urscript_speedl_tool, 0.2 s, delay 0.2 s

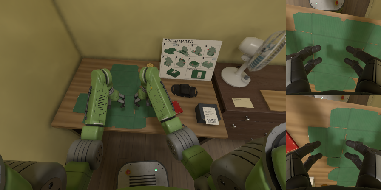R 14 678 382, -7 100 0, -100 -7 -6, 62, tips 18 -39 140, 18 39 140, -18 39 140, -18 -39 140. L -166 678 369, 7 100 0, -100 7 -7, 61, tips 18 39 140, 18 -38 140, -18 -38 140, -18 38 140. Base. Camera 797, 0 84 55, 100 0 0

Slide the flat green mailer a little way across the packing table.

speedl(in_tool([0.002, 0.000, -0.001, 0.00, 0.00, 0.00]), a=5) # right
rq_move(131) # right
set_thumb([0.000, 0.000, 0.000]) # right
set_index([0.000, 0.000, 0.000]) # right
set_middle([0.000, 0.000, 0.000]) # right
set_ring([0.000, 0.000, 0.000]) # right
speedl(in_tool([0.002, 0.000, -0.001, 0.00, 0.00, 0.00]), a=5) # left
rq_move(130) # left
set_thumb([0.000, 0.000, 0.000]) # left
set_index([0.000, 0.000, 0.000]) # left
set_middle([0.000, 0.000, 0.000]) # left
set_ring([0.000, 0.000, 0.000]) # left
set_base([0.112, 0.232, -0.16])
